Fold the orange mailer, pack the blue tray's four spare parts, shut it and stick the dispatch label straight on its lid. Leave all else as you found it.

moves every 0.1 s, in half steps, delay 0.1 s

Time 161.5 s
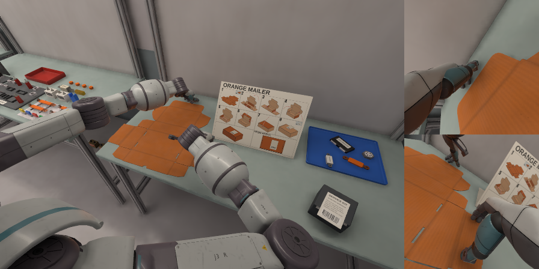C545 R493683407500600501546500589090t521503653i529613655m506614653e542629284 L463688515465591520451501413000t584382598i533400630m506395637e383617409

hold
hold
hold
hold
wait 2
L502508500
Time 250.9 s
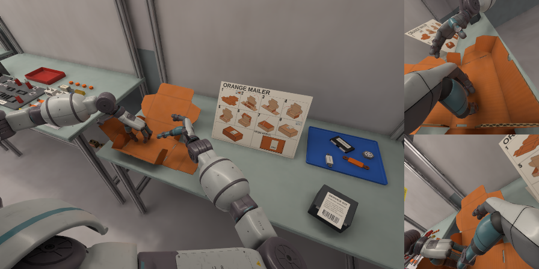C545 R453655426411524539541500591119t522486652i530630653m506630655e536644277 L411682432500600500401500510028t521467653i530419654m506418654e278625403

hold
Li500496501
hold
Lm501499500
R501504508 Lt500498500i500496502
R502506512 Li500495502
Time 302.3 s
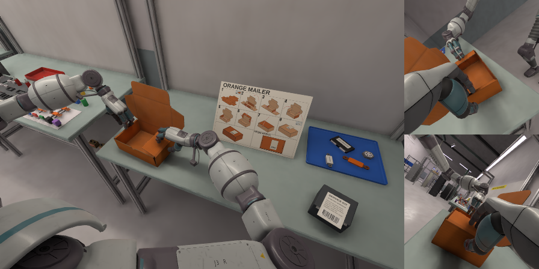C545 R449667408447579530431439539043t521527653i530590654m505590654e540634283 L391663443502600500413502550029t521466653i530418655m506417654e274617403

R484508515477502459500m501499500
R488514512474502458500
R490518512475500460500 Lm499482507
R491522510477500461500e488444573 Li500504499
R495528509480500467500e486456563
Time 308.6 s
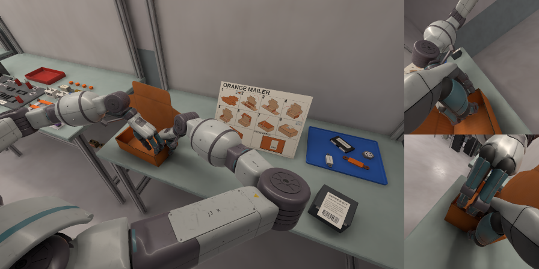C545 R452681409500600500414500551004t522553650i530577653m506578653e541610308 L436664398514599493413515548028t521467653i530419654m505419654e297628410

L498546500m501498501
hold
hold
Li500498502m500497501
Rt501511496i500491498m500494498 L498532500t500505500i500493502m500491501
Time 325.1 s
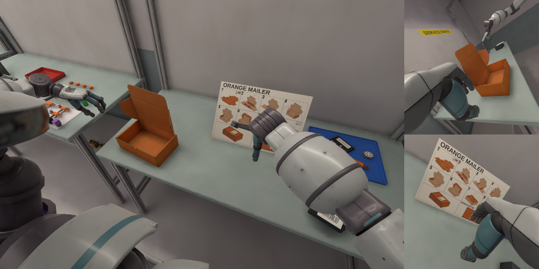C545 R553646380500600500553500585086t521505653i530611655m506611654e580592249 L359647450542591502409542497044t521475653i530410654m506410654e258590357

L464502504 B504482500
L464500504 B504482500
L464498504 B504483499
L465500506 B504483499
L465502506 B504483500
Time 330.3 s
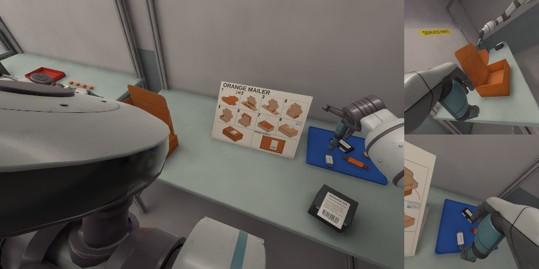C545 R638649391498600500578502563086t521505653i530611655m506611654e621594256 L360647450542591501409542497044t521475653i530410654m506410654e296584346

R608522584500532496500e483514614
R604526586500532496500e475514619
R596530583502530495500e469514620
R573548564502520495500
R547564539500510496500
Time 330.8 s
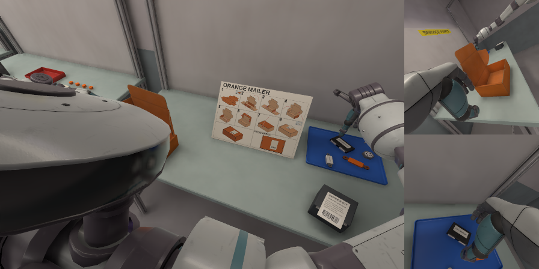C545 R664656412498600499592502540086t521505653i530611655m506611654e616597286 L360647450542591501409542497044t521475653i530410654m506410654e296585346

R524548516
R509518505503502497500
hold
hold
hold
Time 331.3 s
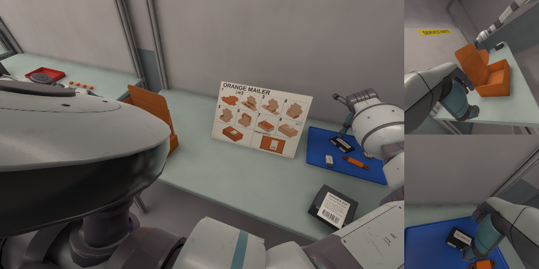C545 R669663416500600500593500538086t521505653i530611655m506611654e612602294 L360647450542591501409542497044t521475653i530410654m506410654e296585346

hold
R503500501
hold
hold
R500500500
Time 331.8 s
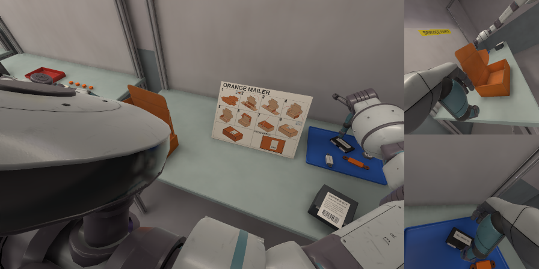C545 R669664416500600500593500538086t521505653i530611655m506611654e612602294 L360647450542591501409542497044t521475653i530410654m506410654e296585346

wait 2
R502542495t500504500i500496500m500496500
R502582490t500505500i500495500m500495500
R502596490t500505500i500495500m500495500e496534500
R503576497t500504500i500495500m500495500e494524502
R501546497t500504500i500495500m500495500
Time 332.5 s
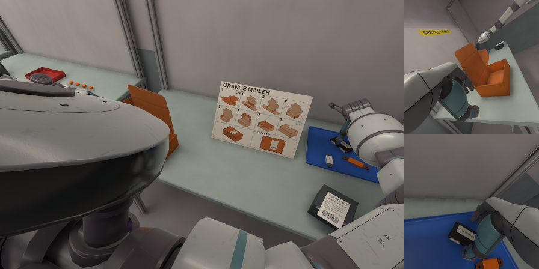C545 R669676414500600500593500538077t521509653i529607655m506607654e611607294 L360647450542591501409542497044t521475653i530410654m506410654e296585346

R497522499t500504500i500495500m500495500
R500506500t500504500i500495500m500495500
R500506500t500504500i500495500m500495500
Rt500504500i500495500m500495500
Rt500504500i500495500m500495500
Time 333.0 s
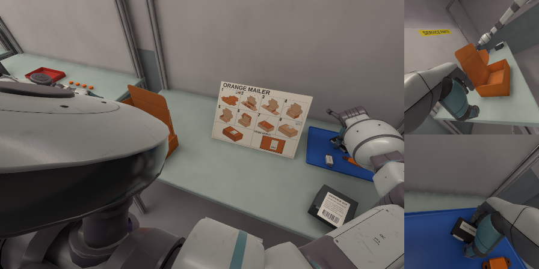C545 R670682414500600500593500538065t521514653i529600654m506599654e611609295 L360647450542591501409542497044t521475653i530410654m506410654e296585346

Rt500504500m500495500
Rt500505500i500495500m500495500
Ri501495500m500495500
Rt501500500i501495500m500501500
Ri500495500m500501500
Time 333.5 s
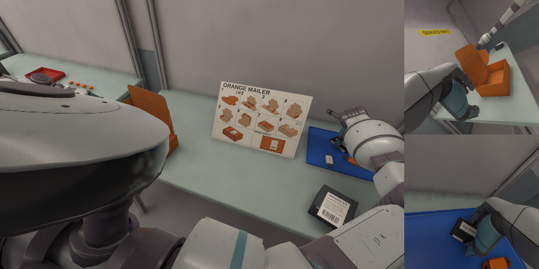C545 R670682414500600500593500538056t521517653i530595655m506592655e611609295 L360647450542591501409542497044t521475653i530410654m506410654e296585346

Ri500495500
Ri500495500
R498494501t500504500i500498500m500499500
R497476499t500511499i500495499m500497499
R500440500t501517498i500491498m500495499
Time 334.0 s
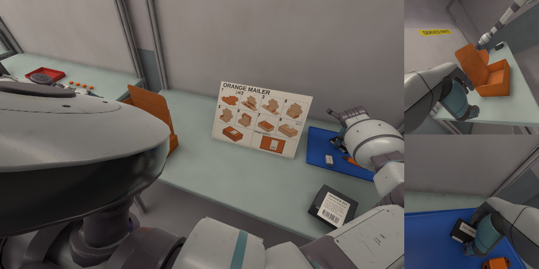C545 R670681414500600500593500538054t522518653i530591655m506593654e611609295 L360647450542591501409542497044t521475653i530410654m506410654e296585346

R500416500t501517498i500490498m500495499
R500436500t501517498i499488498m500493499
R499476498t501517498
Re501492502
hold
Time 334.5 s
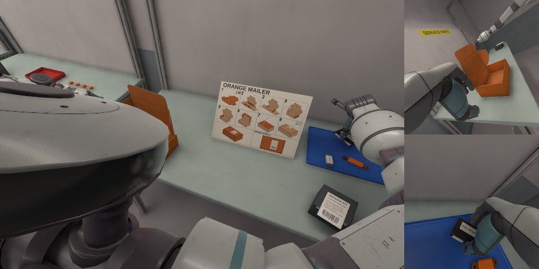C545 R669669414500600500593500538051t522520653i529591655m505591654e612604293 L360647450542591501409542497044t521475653i530410654m506410654e296585346

hold
R476448484500490500500
R451402467500480500500
R429402452500476500500e530460413
R413444444501474502500e526474413
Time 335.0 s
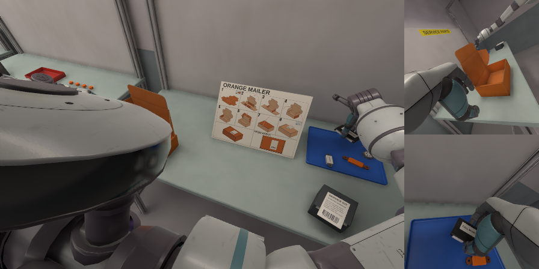C545 R663657410501600500589499546051t522520653i529591655m505591654e615600286 L360647450542591501409542497044t521475653i530410654m506410654e296585346

R395474438499472503500e521486406
R381484436499468503500e517490402
R372486431499466503500e513488408
R369486428497466503500e508490412
R366486431497466503500e504488424
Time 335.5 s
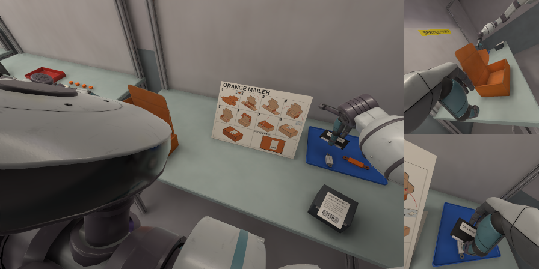C545 R634650394501600501574498568051t522520653i529591655m505591654e620595262 L360647450542591501409542497044t521475653i530410654m506410654e296585346

R365488438499466503500e501490436
R362494448497466503500e501490452
R358496458497466503500
R353500472497466503500
R351500483499466503500
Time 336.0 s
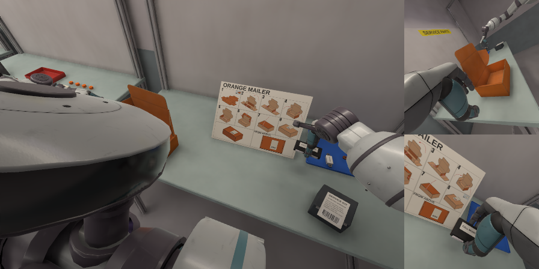C545 R598648380501600500550499586051t522520653i529590655m505591654e621593247 L360647450542591501409542497044t521475653i530410654m506410654e296585346

R351502492499466503500e500508530
R352504496499466503500e499508544
R351506497499466503500e498506557
R351508497499466503500
R351504498499466503500
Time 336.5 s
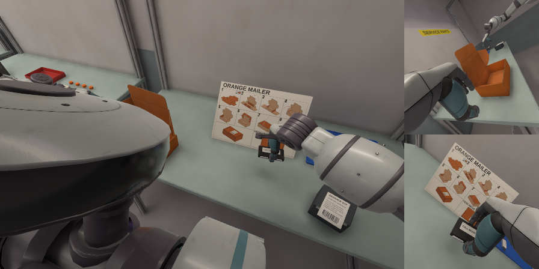C545 R560649378501600500522499597051t522520653i529590655m505591654e621595256 L360647450542591501409542497044t521475653i530410654m506410654e296585346

R351504497499466503500e489516585
R351506497499466503500e484514594
R353504498499466503500e478516601
R353504498500466500500e471520610
R353504498500466500500e463520616
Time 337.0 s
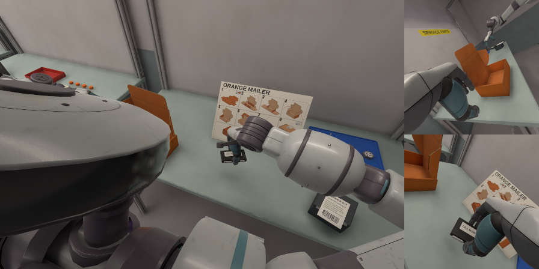C545 R522650377500600500492500600051t522520653i529591655m505591654e617600279 L360647450542591501409542497044t521475653i530410654m506410654e296585346

R351504497501466502500e452518621
R353504498499468503500e443520622
R354506499499468503500e433522622
R354504504501468502500e422518623
R355506516501474502500e409518624
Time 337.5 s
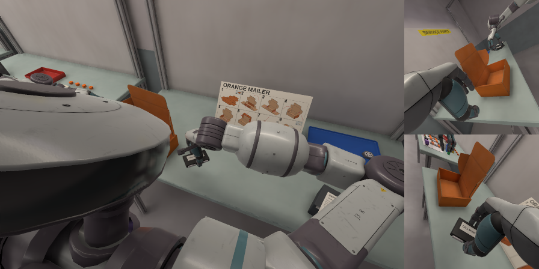C545 R483652377500600500463500593051t522520653i529590655m505591654e604605311 L360647450542591501409542497044t521475653i530410654m506410654e296585346

R359508532501482502500e400516621
R367508555501488502500e392514614
R374508571501492502500e387512603
R382512585501490502500e392508588
R387516592501486502500e393510574
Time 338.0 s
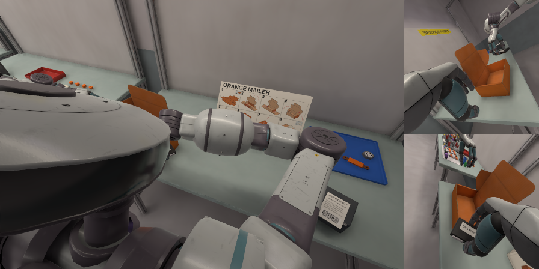C545 R448654390500600499451501587051t522520653i529590655m505591654e577608342 L360647450542591501409542497044t521475653i530410654m506410654e296585346

R395520599503480501500e400508562
R398522602503474501500e404506554
R406520601503474503500e409506546
R419516589502478504500e417506535
R452510555502486504500e450504519
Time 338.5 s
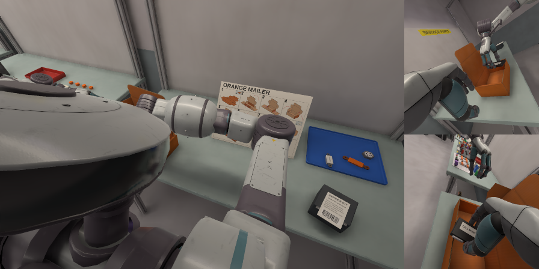C545 R421659415501600499434501575051t522520653i529591655m505591654e550609359 L360647450542591501409542497044t521475653i530410654m506410654e296585346

R483504522t500518497i500489498
R504500505
hold
hold
hold
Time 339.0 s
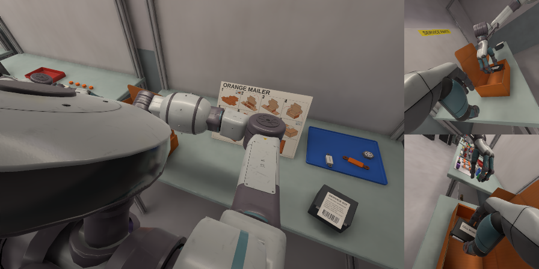C545 R417660419500600500431500572051t521520653i530591655m505591655e543609362 L360647450542591501409542497044t521475653i530410654m506410654e296585346

R509516516
R519536529
R519570524500502500500
R510592513e499548487
R503590503e495546489
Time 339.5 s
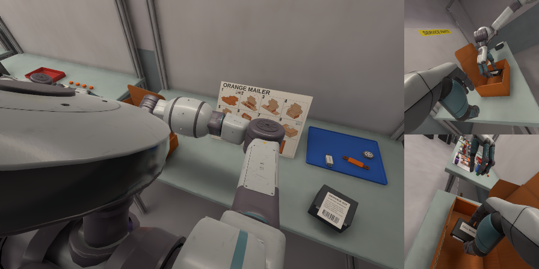C545 R420670424500600499431500573051t521520653i530591655m505591655e544613360 L360647450542591501409542497044t521475653i530410654m506410654e296584346

R501566502e496534491
R500536500
hold
hold
hold
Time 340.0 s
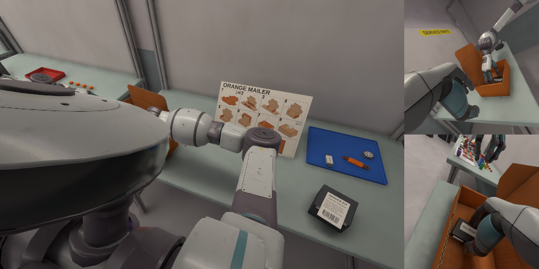C545 R420682424500600500431500573051t521520653i530591655m505591655e543621358 L360647450542591501409542497044t521475653i530410654m506410654e296584346

hold
R500502500t501509499i500494499m500497499
R500504500t499500500i500499500m500499500
Rt500499500i500501500m500501500
R500496500i500501500
R500462500t501500500i500501500m500501500
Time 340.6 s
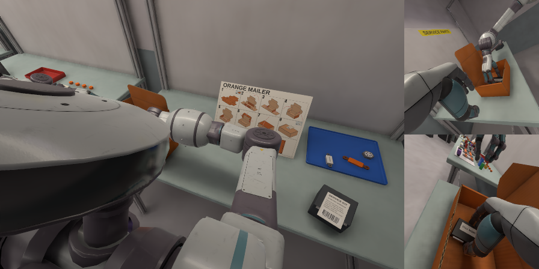C545 R420682424500600500432500573054t521518653i530592655m505592655e543621358 L360647450542591501409542497044t521475653i530410654m506410654e296584346

R498422496t500499500i500501500m500501500
R492396477t500496500i500505500m500506500e510444513
R491402454500502500500t500494500i500510500m500509500e513444510
R516426436500510500500m500508500e533460497
R551454426499516498500t500499500
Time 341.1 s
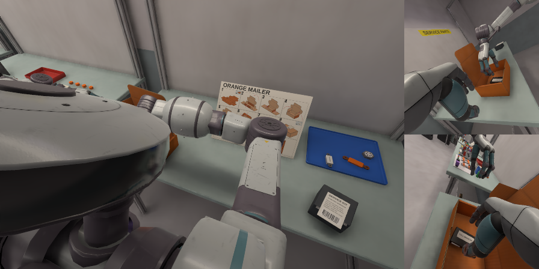C545 R419662418499600501432499574066t521513653i530600655m505600655e545612360 L360647450542591501409542497044t521475653i530410654m506410654e296585346

R584472412497522499500
R604476401498526501500m501501500e597496448
R615480397498526501500e605496435
R619482401499520498500e608490428
R624486408497512497500e612488415
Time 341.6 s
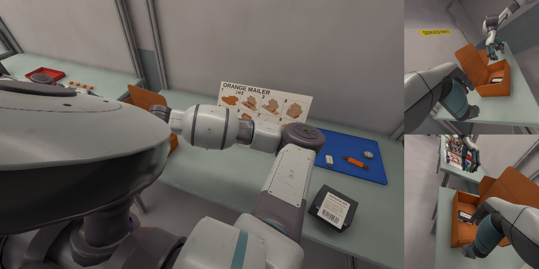C545 R442654394499600501449498586069t521513653i530602655m506603655e567609349 L360647450542591501409542497044t521475653i530410654m506410654e296585346

R630490418497508497500e616482400
R640492436497508497500e617484382
R648494454497510499500e611482368
R653496476497516499500e602478363
R654496493497520499500e589476362
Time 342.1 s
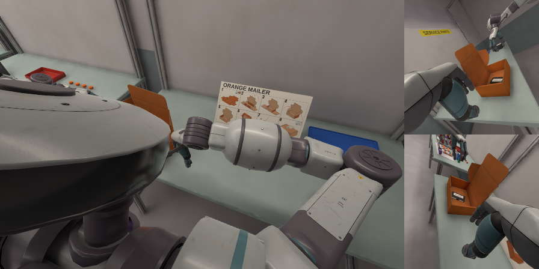C545 R478652377499600501457498590069t521513653i530602655m506603655e597606321 L360647450542591501409542497044t521475653i530410654m506410654e296584346

R655496501497522499500e572476363
R657496505497524499500e561474363
R656496503497524499500e551474365
R656496503499522498500e537476373
R654496504499522498500e528478382
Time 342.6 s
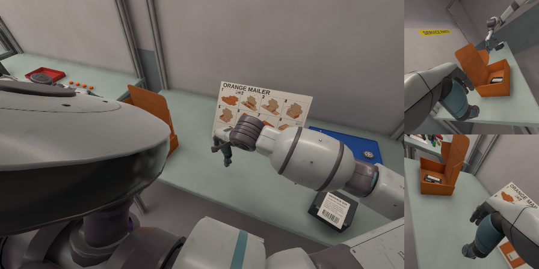C545 R518650377499600500476500597069t521513653i530602655m506603655e616600285 L360647450542591501409542497044t521475653i530410654m506410654e296585346

R654496504499524498500e520480389
R653494502500524500500e512480397
R653496502500522500500e506484408
R654496504499522498500e505484420
R654494504499524498500e502484429
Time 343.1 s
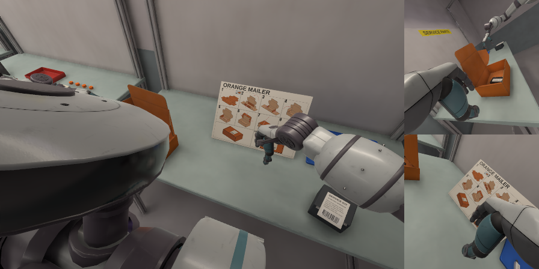C545 R558649378499600500496500600069t521513653i530602655m506603655e621595256 L360647450542591501409542497044t521475653i530410654m506410654e296584346

R654494504499524498500e500486444
R654496504499522498500e498490455
R653498506502522499500e498494464
R654500510502524499500e499494477
R653504513501524497500
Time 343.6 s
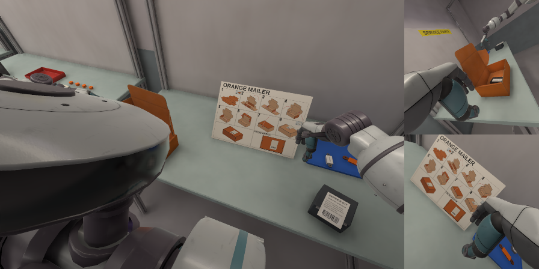C545 R599648379499600500517500599069t521513653i530602655m506603655e621592242 L360647450542591501409542497044t521475653i530410654m506410654e296585346

R651506518499522498500
R651508522499522498500
R651510527501522497500
R650514529501522497500e501506539
R650514529501522497500e501504548
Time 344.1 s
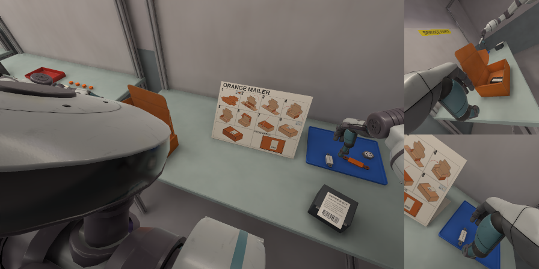C545 R639650384499600500536501593069t521513653i530602655m506603655e621593244 L360647450542591501409542497044t521475653i530410654m506410654e296585346

R650514529501522497500e501506563
R650516529501520497500e498512572
R649516532500520496500e495512585
R642524533500520496500e490514593
R611548535500514496500e486522593
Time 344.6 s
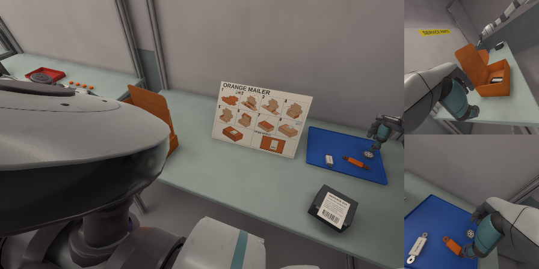C545 R678654391498600499553501585069t521513653i530602655m506603655e620595262 L360647450542591501409542497044t521475653i530410654m506410654e296584346

R574566536e482530584
R537550525500502496500
R512520512
R499500503
hold
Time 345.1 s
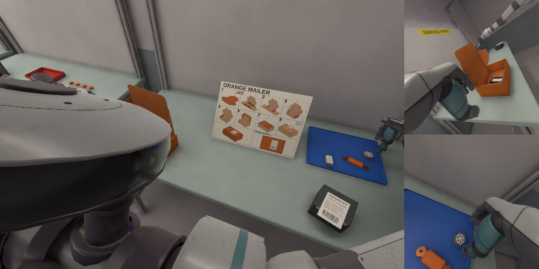C545 R692664396499600499557501582069t521513653i530602655m506603655e617600279 L360647450542591501409542497044t521475653i530410654m506410654e296584346

hold
hold
R500502504
hold
hold
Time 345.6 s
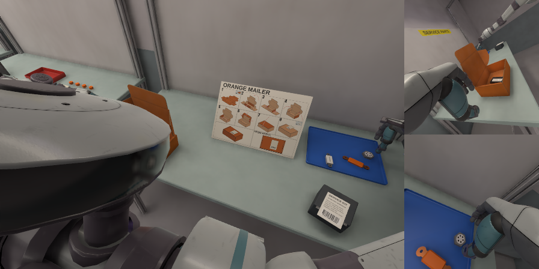C545 R692664397500600500557500582069t521513653i530602655m506603655e617600279 L360647450542591501409542497044t521475653i530410654m506410654e296584346

hold
hold
hold
R498542501t500504500i500497500m500496500
R498582501t500505500i500495500m500495500
R500596500500498500500m500495500
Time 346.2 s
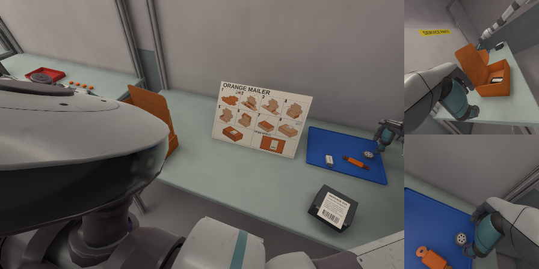C545 R691669396500600500557500582065t521515653i530601655m506601655e617601279 L360647450542591501409542497044t521475653i530410654m506410654e296584346

R502576499t500504500i500495500m500495500
R499548498t500504500i500495500m500495500
R497522499t500504500i500495500m500495500e499504503
R499508498t500504500i500495500m500495500
Rt500504500i500494500m500495500
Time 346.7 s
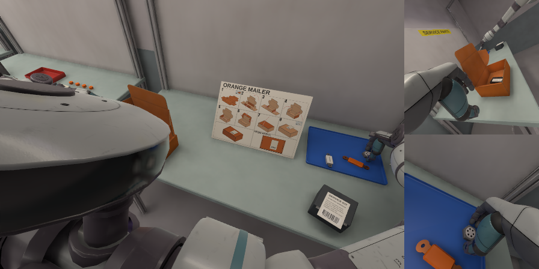C545 R691682397500600500556500583052t521521653i530594655m506593655e615608282 L360647450542591501409542497044t521475653i530410654m506410654e296584346

Rt500504500i500494500m500495500
Rt500505500i500494500m500495500
Rt500505500i500493500m500495500
Rt500505500i500493500m500495500
Rt500505500i500493500m500495500
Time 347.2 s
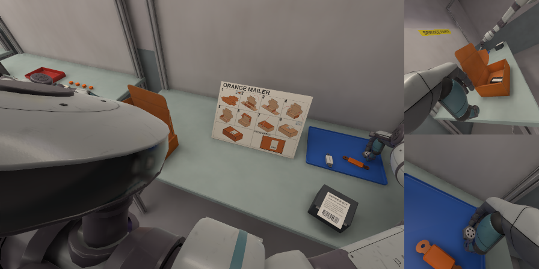C545 R691682397500600501556499583040t521526654i530587655m506585655e615608282 L360647450542591501409542497044t521475653i530410654m506410654e296585346

Rt500500499i500492499m500500499
Rt500505499i500495499m500498499
Rt501512498i500492498m500496499
Rt502518497i500489497m500494499
R499496498t502519496i500488497m500494498
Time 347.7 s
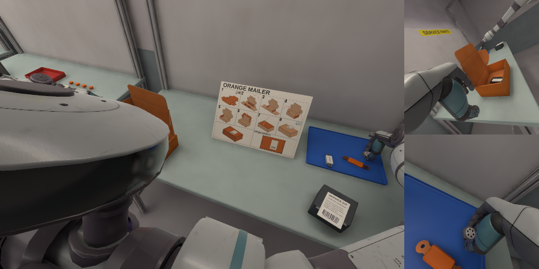C545 R692682397500600501556499583036t521527653i530584655m506583655e615608282 L360647450542591501409542497044t521475653i530410654m506410654e296585346

R499478498i500487497m500494498
R502442499
R502416499
R498436501
R497476499
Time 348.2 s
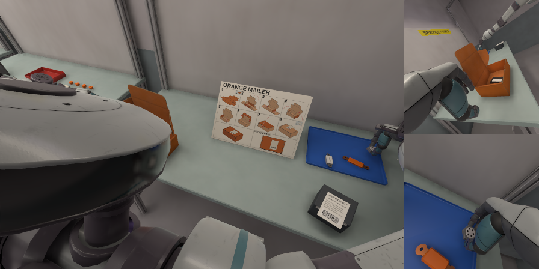C545 R692670397500600500556500583034t521528653i530584655m506582654e617604280 L360647450542591501409542497044t521475653i530410654m506410654e296584346

hold
hold
hold
hold
R499498498
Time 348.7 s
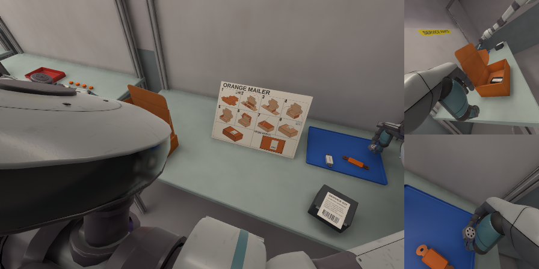C545 R692669397500600500556500583034t521528653i530584655m506582654e617603279 L360647450542591501409542497044t521475653i530410654m506410654e296585346

R500498496
R501498497
hold
hold
hold
R474448485500494500500e513472460
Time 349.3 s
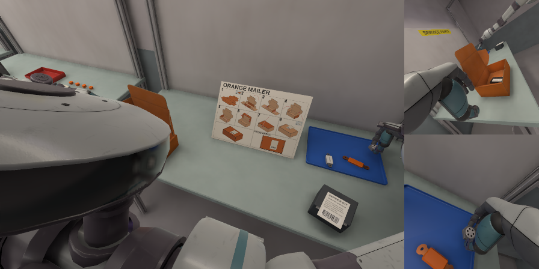C545 R692669396500600500556500583034t521528653i530584655m506582654e617602279 L360647450542591501409542497044t521475653i530410654m506410654e296584346

R449404472500488500500e520454424
R424404465502486499500
R405444471501486502500
R379476478499484503500
R361488479499482503500
